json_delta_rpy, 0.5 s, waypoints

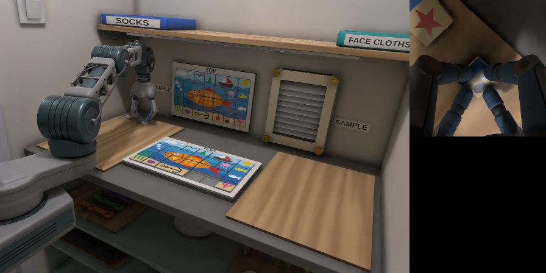R 727 130 33, 0 0 -100, -13 -99 0, 28, tips 0 -23 155, 24 0 155, 0 24 155, -23 0 155. Base. Camera -266 -631 455, 84 40 -37, 45 -89 6

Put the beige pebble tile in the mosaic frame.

{"arm": {"position": {"x": -105.8, "y": -159.8, "z": 24.5}, "rotation": {"roll": -0.1, "pitch": 0.0, "yaw": -29.4}, "grip": 0.08, "thumb": {"thumb_x": 0.0, "thumb_y": 9.9, "thumb_z": -4.8}, "index": {"index_x": -16.4, "index_y": 0.0, "index_z": -7.7}, "middle": {"middle_x": 0.0, "middle_y": -16.8, "middle_z": -8.1}, "ring": {"ring_x": 16.9, "ring_y": 0.0, "ring_z": -8.4}}}
